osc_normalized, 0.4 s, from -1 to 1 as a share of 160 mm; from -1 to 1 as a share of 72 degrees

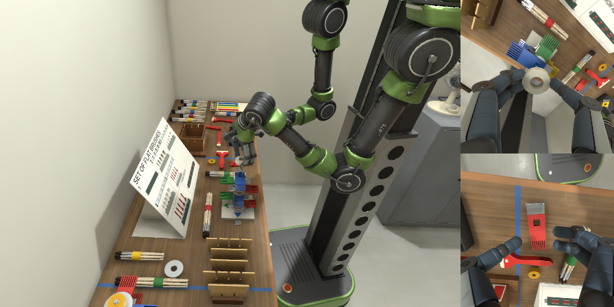R 327 -252 60, 0 0 -100, 2 100 0, 44, tips 0 -31 130, 12 30 131, -12 30 131. L 424 26 255, 0 0 -100, 29 -96 0, 38, tips 0 28 145, 12 -27 147, -12 -28 146. Base. Camera 640 737 808, -19 -79 -59, -98 21 4

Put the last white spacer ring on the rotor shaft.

[-0.011, 0.005, -0.163, 0.000, 0.001, -0.007, 0.30, 0.000, 0.000, 0.000, 0.000, 0.000, 0.000, 0.000, 0.000, 0.000, 0.014, 0.002, -0.231, 0.000, 0.000, 0.000, 0.64, 0.000, 0.009, 0.001, 0.000, 0.000, 0.000, 0.000, -0.006, 0.000, 0.000, 0.000, 0.000]
